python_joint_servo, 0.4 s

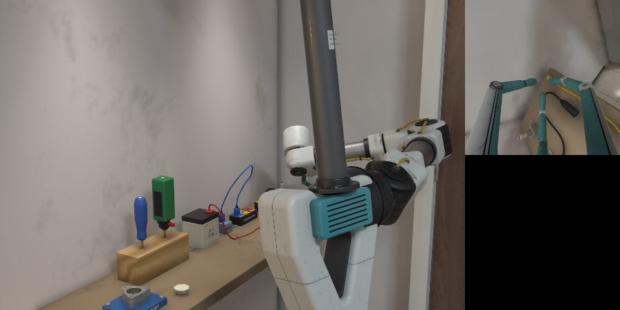R joints 127 75 -129 112 45 -96 -64, 589 -648 74, 21 -74 -64, -11 63 -76, 31, tips 0 -21 200, 19 11 200, -19 11 199. Torso joints 228. Base. Camera -611 755 590, 75 -62 -22, -64 -77 -2
arm.servo_j([2.225, 1.306, -2.245, 1.954, 0.793, -1.667, -1.125])
arm.gripper.move(0.031)
arm.move_thumb(0.000, -0.021, 0.200)
arm.move_index(0.019, 0.011, 0.200)
arm.move_middle(-0.019, 0.011, 0.199)
torso.move(0.228)
base.move(0.000, 0.000, 0.000)

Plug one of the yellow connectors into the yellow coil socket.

arm.servo_j([2.044, 1.322, -2.133, 1.936, 0.694, -1.659, -1.172])
arm.move_thumb(0.000, -0.022, 0.199)
arm.move_middle(-0.020, 0.011, 0.199)
torso.move(0.231)
